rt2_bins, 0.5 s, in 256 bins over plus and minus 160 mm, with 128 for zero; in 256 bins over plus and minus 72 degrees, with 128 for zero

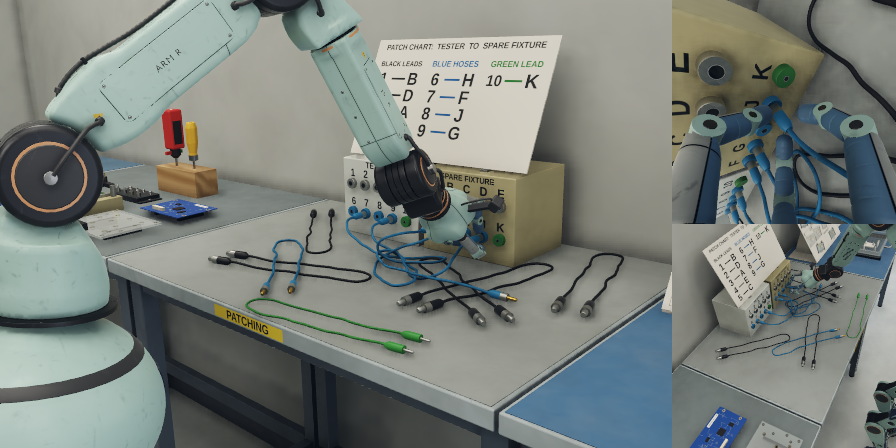R 643 -143 53, 81 9 -58, -59 15 -80, 28, tips 0 -21 147, 20 12 147, -19 12 147. Base. Camera -371 -846 415, 67 69 -26, 71 -70 -4

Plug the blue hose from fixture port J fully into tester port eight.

0 105 125 141 128 129 128 207 128 128 128 124 126 127 133 126 127 128 128 128
